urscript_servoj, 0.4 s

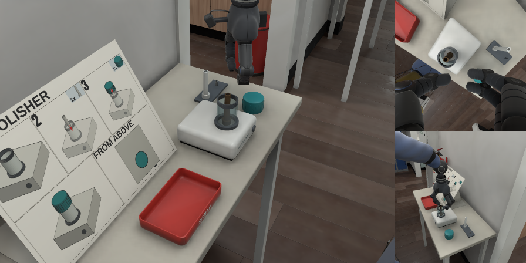R joints 147 11 -121 111 -53 45 -137, 622 62 1031, 2 -1 -100, 83 -56 2, 31, tips 0 -30 159, 15 24 160, -15 23 160. Torso joints 455. Camera -2 685 1566, 61 -48 -63, -62 -78 0
servoj([2.5644, 0.1915, -2.1173, 1.9289, -0.9330, 0.7797, -2.3928])
rq_move(203)
set_thumb([0.000, -0.030, 0.159])
set_index([0.015, 0.024, 0.160])
set_middle([-0.015, 0.023, 0.160])
set_torso([0.455])

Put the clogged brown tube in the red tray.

servoj([2.5333, 0.1215, -2.0557, 1.9222, -0.9581, 0.7390, -2.1940])
rq_move(225)
set_thumb([0.000, -0.022, 0.159])
set_index([0.015, 0.019, 0.160])
set_middle([-0.015, 0.018, 0.160])
